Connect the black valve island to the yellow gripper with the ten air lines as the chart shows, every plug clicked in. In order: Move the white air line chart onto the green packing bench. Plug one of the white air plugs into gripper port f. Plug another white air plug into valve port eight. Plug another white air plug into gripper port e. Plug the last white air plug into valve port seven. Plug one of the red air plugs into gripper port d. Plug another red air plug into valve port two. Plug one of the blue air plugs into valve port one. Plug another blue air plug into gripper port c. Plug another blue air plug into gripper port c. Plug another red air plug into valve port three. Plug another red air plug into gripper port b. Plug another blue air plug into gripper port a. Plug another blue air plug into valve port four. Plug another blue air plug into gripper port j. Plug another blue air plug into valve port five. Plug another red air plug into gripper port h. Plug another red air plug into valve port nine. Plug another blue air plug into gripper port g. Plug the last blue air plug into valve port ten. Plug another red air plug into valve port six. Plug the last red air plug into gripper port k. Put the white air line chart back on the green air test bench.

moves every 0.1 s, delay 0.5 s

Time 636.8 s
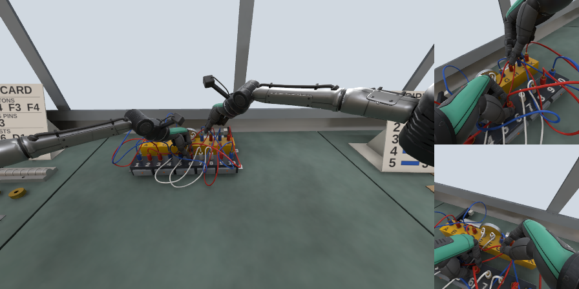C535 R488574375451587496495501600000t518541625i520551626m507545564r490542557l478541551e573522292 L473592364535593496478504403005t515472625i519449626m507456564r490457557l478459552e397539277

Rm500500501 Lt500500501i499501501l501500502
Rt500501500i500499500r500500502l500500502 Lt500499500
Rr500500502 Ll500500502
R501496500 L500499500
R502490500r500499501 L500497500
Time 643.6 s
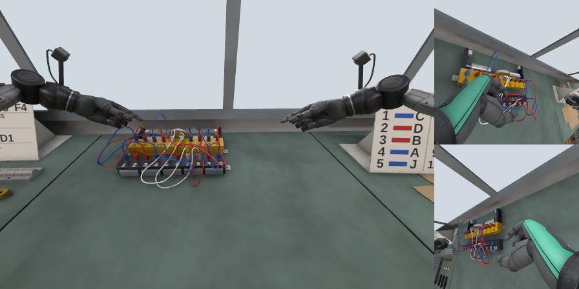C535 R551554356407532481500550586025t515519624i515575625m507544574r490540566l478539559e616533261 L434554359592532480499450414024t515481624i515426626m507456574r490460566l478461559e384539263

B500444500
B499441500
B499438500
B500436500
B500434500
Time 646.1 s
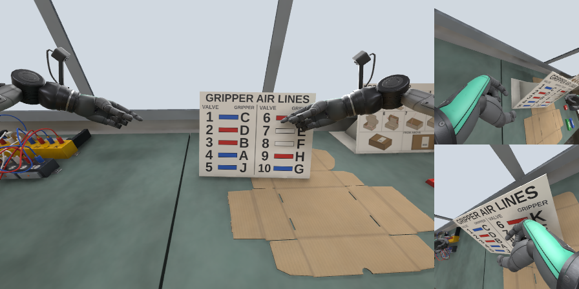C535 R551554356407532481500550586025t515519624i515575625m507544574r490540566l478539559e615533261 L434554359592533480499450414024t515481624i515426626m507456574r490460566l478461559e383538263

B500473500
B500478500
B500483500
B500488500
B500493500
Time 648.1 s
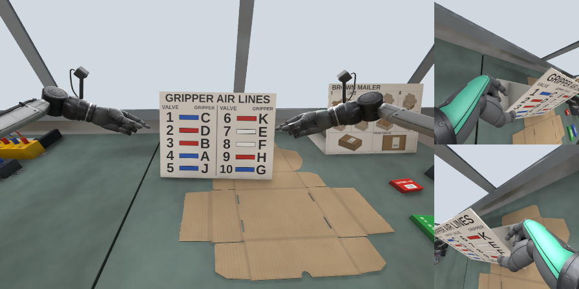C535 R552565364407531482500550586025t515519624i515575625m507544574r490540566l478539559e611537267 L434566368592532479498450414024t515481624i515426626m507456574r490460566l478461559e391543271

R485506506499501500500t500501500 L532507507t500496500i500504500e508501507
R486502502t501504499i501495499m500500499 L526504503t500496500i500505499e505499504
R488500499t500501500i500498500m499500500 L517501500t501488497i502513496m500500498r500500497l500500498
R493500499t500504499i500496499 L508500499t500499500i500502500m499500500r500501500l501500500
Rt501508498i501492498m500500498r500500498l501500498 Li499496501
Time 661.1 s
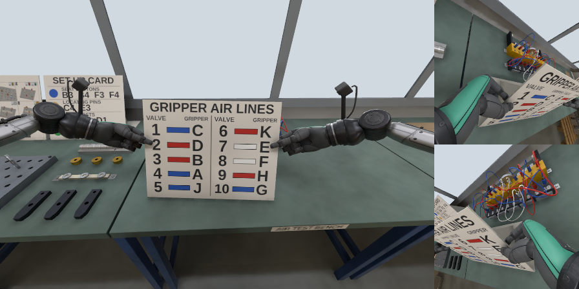C535 R539569344407532483501551586000t515540624i517551625m506545563r490543556l478542551e620538253 L447569348592532479498449414000t516461624i517450625m506455563r490457556l478459551e378543254

hold
hold
L499499499
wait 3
Rt502515494i503486494 Lt502485494i502515493
Rt499500500i500499500 Lt499500500i500501500
Rt500499500i499501500 Lt499501500i498499500
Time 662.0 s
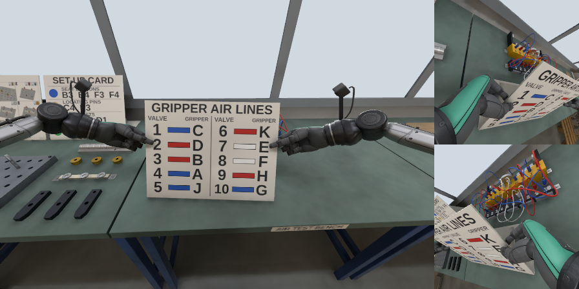C535 R539569345407532483501551586000t515540624i517551625m506545563r490543556l478542551e619538254 L447570349592532479498449414000t516461624i517449625m506455563r490457556l478459551e379543255

Rt499498500i498501500 Lt498501500i494498500
Ri499501499 Lt500502500i498499499
Rt500498500i499502499 Lt500502499i499498499
R500500500t500492500i498510499m500498503r500499504l500499503 Lt500508500i498490499m500501504r500502503l500501502
Rt500487500i498517499m500498505 Lt499512500i497483499r500503504l501502505
Ri499513500m500499507r500498507l501498506 Li498486500m500501508r500502506
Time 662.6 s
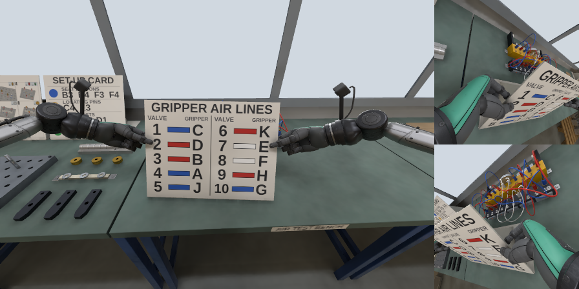C535 R539569345407532483501551586000t515538624i517553626m506545563r490543556l478542551e619538254 L446570349592532479498449414000t516463625i519447626m506455563r490457556l478459551e379543255

Rt500494500i500506501 Li499493501
Rr500500503l500500503 Lm500499504l500500502
Rm500500502r500500502l500500502 Lm500500502r500500502l500500502
R506494493m500500502r500500502l500500502 L492497497m500500502r500500502
R517484481m500500502 L477493491m500500502r500500502l500500502
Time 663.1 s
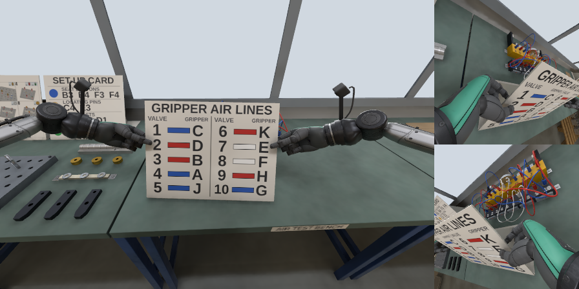C535 R539569345407532483501551586007t515531624i515563625m506543566r490542559l478541553e619538254 L446570349592532479498450414008t515470624i516438625m506456566r490459559l478460553e379543255

R523477473m500500502r500500502 L467489486m500500502r500500502
R522477471m500500502r500499501 L465488484r500500502
R516484481m500501502 L474492489
R509496498 L489497499
R507504512 L497499506
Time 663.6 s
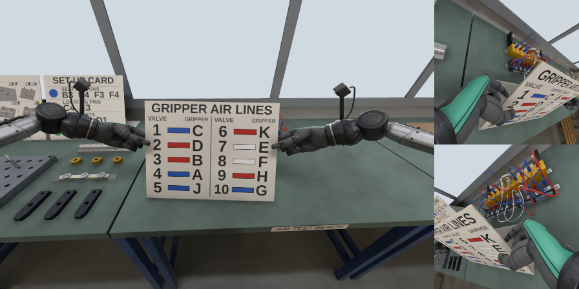C536 R541568343407532483501551586017t515524624i515569626m506543572r490541565l478539559e621537249 L444569348592532479498449414018t515476624i515430626m506457572r490460564l478461558e377543253

R511506517 L496498509
R513503511 L495496502
R511500499 L497494491
R508497482500499500500 L501492476
R503495466 L506490461
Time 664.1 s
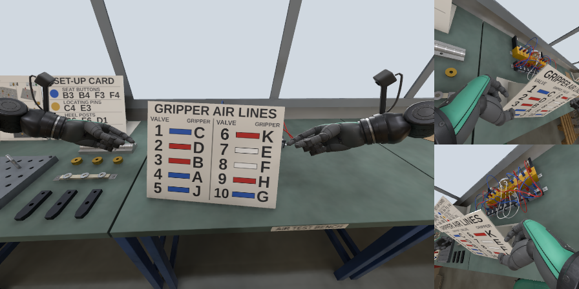C535 R549560335407532483501550586017t515524624i515569626m506544574r490540566l478539559e624537243 L432565344592532479498450414018t515476624i515430626m506457574r490460566l478461559e375542249

R499493456 L509490452
R498492453 L509490451
R499492460e502507462 L507491458500500500500e495495476
R499495471 L504493470e497495472
R500497484 L502496483
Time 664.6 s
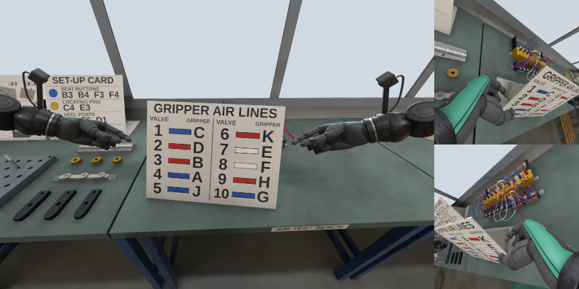C535 R555561334407532482500551586017t515524624i515569626m506544574r490540566l479539559e625538237 L431563338592532479498450414018t515476624i515430626m506457574r490460566l478461559e372541240

R500497494
L500501499
hold
R500500500
R498501500499502498500
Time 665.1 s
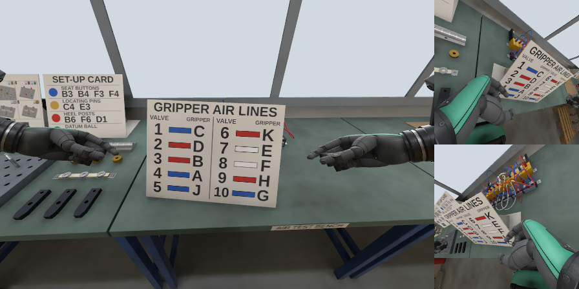C536 R554557314407532482501551586017t515524624i515569626m506544574r490540566l479539559e626539220 L434558317592532480499450414018t515476624i515430626m506457574r490460566l478461559e369538223

R494503500498504494500
R490505501496506490500
R488507501494508487500
R487508501493509485500
R486508502494509485500
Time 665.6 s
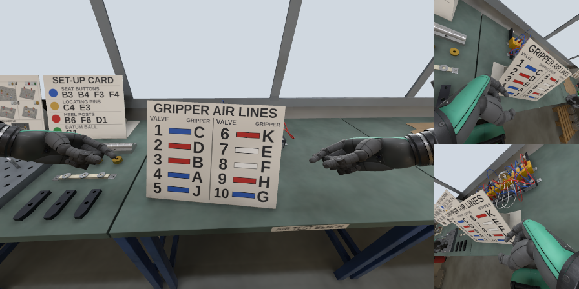C535 R554558313407532482500551586017t515524624i515569626m506544574r490540566l479539559e626539220 L434558317592532479498450414018t515476624i515430626m506457574r490460566l478461559e369538223

R486508502494509485500
R486509502494509485500
R486509502494510486500
R485508502494510486500
R485508502493509485500e491490540
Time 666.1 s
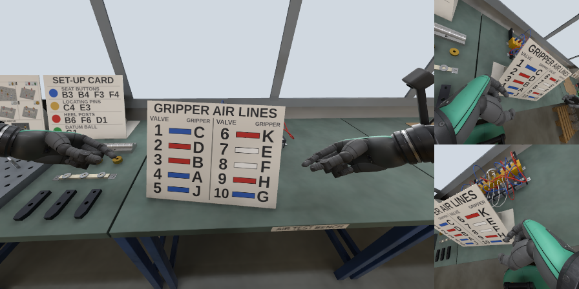C535 R549562314414551490524556579017t515524624i515569626m506544574r490540566l479539559e626538226 L434558317592532479498450414018t515476624i515430626m506457574r490460566l478461559e369538223

R485508503493509485500
R486509503494509485500
R485511502493509486500
R484514504492509487500
R482520506490509489500
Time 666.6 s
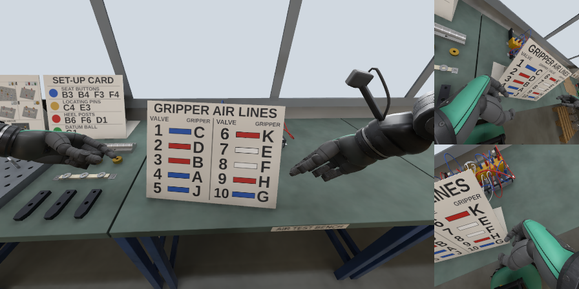C535 R543567315428569497549554568017t515524624i515569626m506544574r490540566l479539559e624536239 L434558317592532479498450414018t515476624i515430626m506457574r490460566l478461559e369538223

R484521509491508492500
R490515512494505495500e481496523
R497509514497502498500
R501504514
R501502514
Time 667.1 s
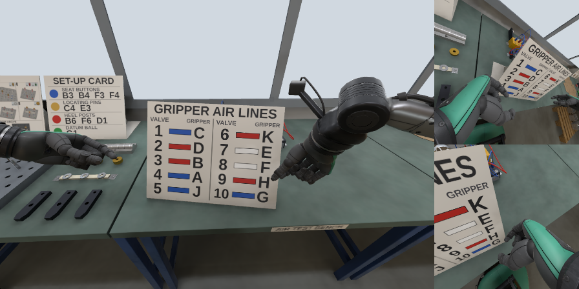C535 R535575318450587496574545549017t515524624i515569626m506544574r490540566l479539559e612531266 L434558317592532479498450414018t515476624i515430626m506457574r490460566l478461559e369538223

R501501514
R501500514
R501500513
R501500512
R501500510
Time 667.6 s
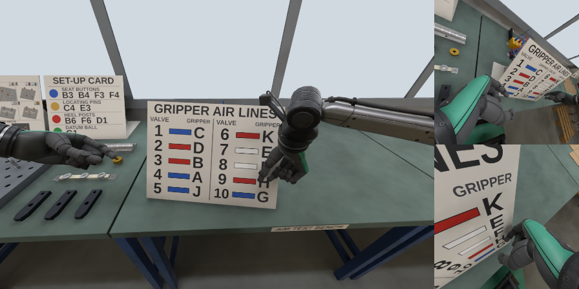C535 R532581324456589492580544541017t515524624i515569626m506544574r490540566l479539559e606530273 L434558317592532479498450414018t515476624i515430626m506457574r490460566l478461559e369538223

R501499507
hold
R500500501i499501500
hold
hold
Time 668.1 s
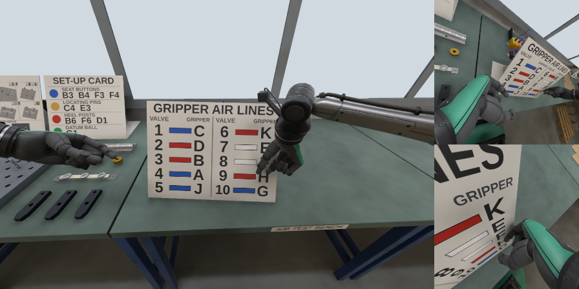C535 R532582331455589492580544541017t515524624i515569626m506544574r490540566l479539559e603531276 L434558317592532479498450414018t515476624i515430626m506457574r490460566l478461559e369538223

R500495488
R502489477501500500500
R512482474503498502500
R524477478505496504500
R532475481506494506500
R534475484507493506500i500499500
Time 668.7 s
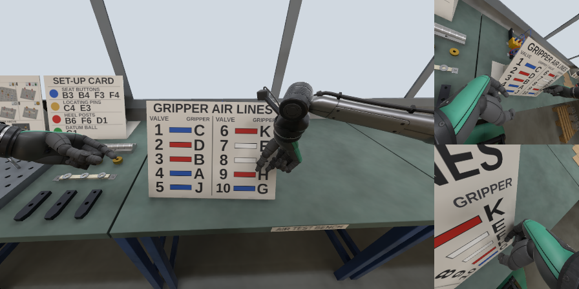C535 R533581331455589492580544541017t515524624i515570626m506544574r490540566l479539559e604531275 L434558317592532479498449414018t515476624i515430626m506457574r490460566l478461559e369538223

R532478487507494505500
R526482489505495504500
R514489493
R504496498501499501500
hold
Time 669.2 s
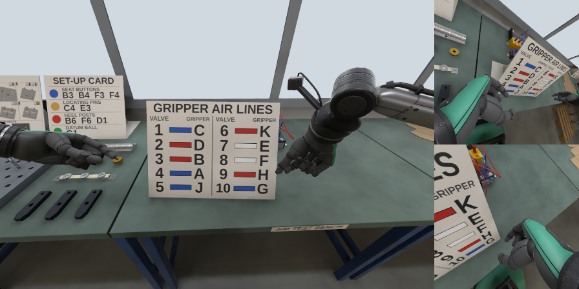C535 R543571321450587497574545549017t515524624i515570626m506544575r490540566l479539559e614531262 L434558317592532479498450414018t515476624i515430626m506457574r490460566l478461559e369538223

hold
hold
hold
hold
hold
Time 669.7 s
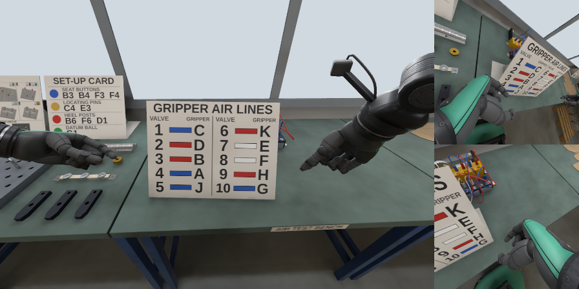C535 R551564317446584499569545557017t515524624i515569626m506544575r490540566l479539559e622533247 L434558317592532479498450414018t515476624i515430626m506457574r490460566l478461559e369538223

hold
hold
hold
hold
hold
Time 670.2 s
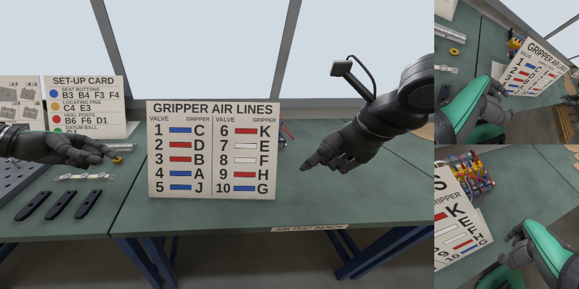C535 R551564317446584499569545557017t515524624i515569626m506544575r490540566l479539559e622533247 L434558317592532479498450414018t515476624i515430626m506457574r490460566l478461559e369538223

hold
hold
hold
hold
hold
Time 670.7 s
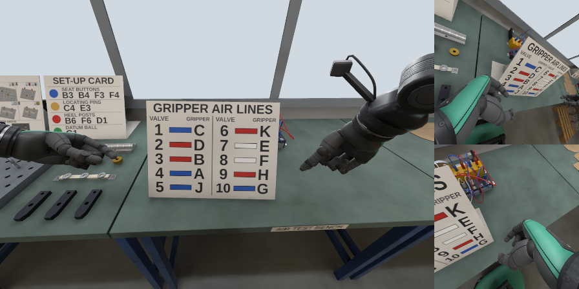C535 R551565317446584499569545557017t515524624i515569626m506544575r490540566l479539559e622533247 L434558317592532479498450414018t515476624i515430626m506457574r490460566l478461559e369538223

done
